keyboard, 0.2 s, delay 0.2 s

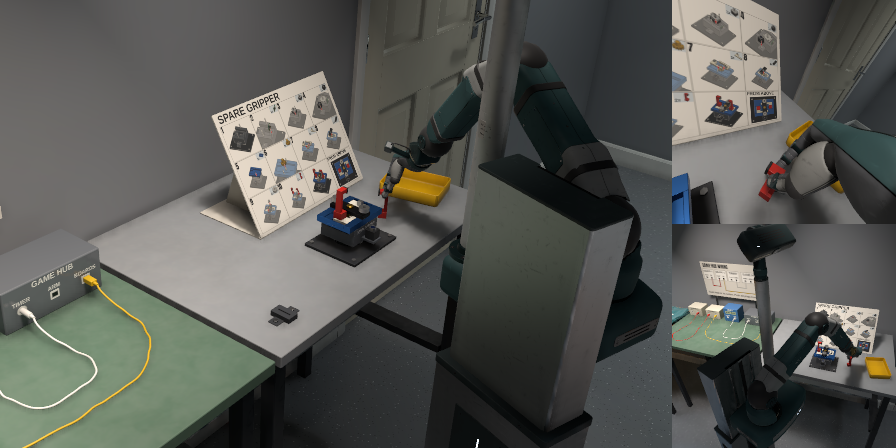R 177 945 1872, -37 93 0, 3 1 100, 2, tips 16 34 125, 16 58 126, 7 44 64. Base. Camera 1017, 3 49 87, 100 -6 0

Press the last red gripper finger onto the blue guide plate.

> i1 q6 l5 x2
